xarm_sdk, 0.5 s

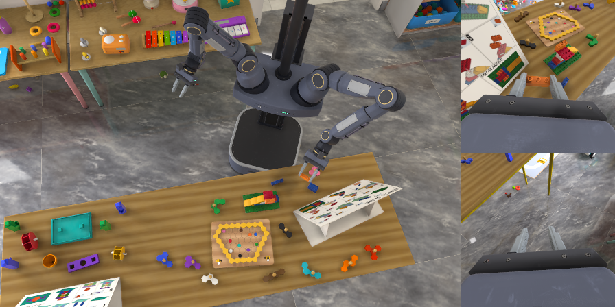R 216 -504 945, 66 -30 -68, -42 -91 0, 42. L 488 223 914, 72 -25 -64, -32 -95 1, 47. Base. Camera 1195 -6 2579, -40 -8 -91, -25 97 2
right.set_servo_cartesian([215.8, -504.5, 945.4, -179.9, -46.9, -24.8])
right.set_gripper_position(328)
left.set_servo_cartesian([487.7, 222.7, 914.0, 178.8, -50.0, -17.7])
left.set_gripper_position(361)
base.move(0.0, 0.0, 0.0)

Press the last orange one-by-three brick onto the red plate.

right.set_servo_cartesian([215.9, -504.7, 945.0, -179.9, -46.9, -24.8])
left.set_servo_cartesian([537.2, 142.2, 912.0, 179.9, -49.9, 3.1])
left.set_gripper_position(285)
base.move(0.1, -0.1, 0.0)
